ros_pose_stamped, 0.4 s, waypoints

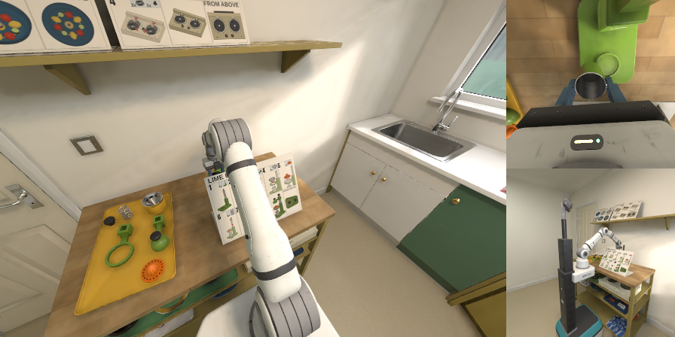R 708 -35 107, 0 1 -100, 7 -100 -1, 55. Base. Camera 0 111 726, 69 -35 -63, -46 -89 0
pose: {position: {x: 0.7078, y: -0.0350, z: 0.1072}, orientation: {x: -0.999, y: -0.036, z: 0.000, w: 0.003}}
gripper: {position: 0.0548}
base: {forward: 0.0000, left: 0.0000, turn_left: 0.000}

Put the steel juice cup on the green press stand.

pose: {position: {x: 0.7160, y: -0.0745, z: 0.0912}, orientation: {x: -0.999, y: -0.036, z: 0.000, w: 0.004}}
gripper: {position: 0.0504}
